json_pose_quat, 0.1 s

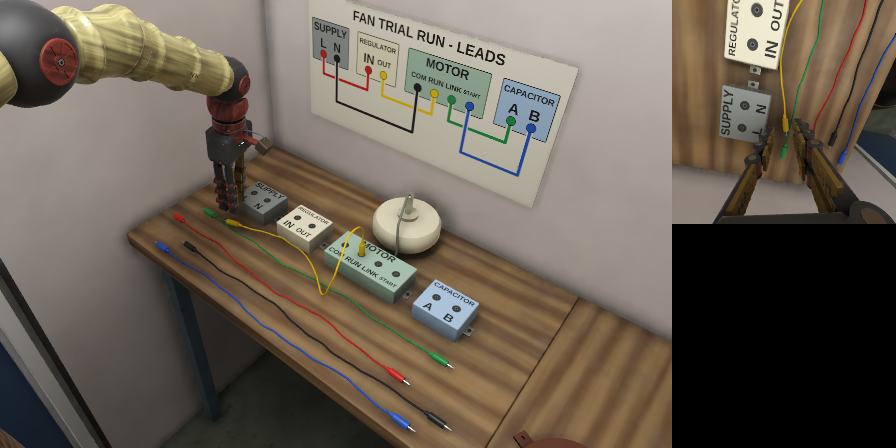R 711 340 897, -4 7 -100, -93 -38 1, 30. Base. Camera 264 -442 1597, 52 54 -66, 73 -69 1
{"arm": {"position": [0.711, 0.340, 0.897], "rotation": [0.017, -0.829, 0.558, 0.034], "gripper": 0.030}, "base": [0.000, 0.000, 0.000]}

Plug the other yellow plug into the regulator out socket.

{"arm": {"position": [0.711, 0.342, 0.890], "rotation": [0.021, -0.832, 0.554, 0.027]}}
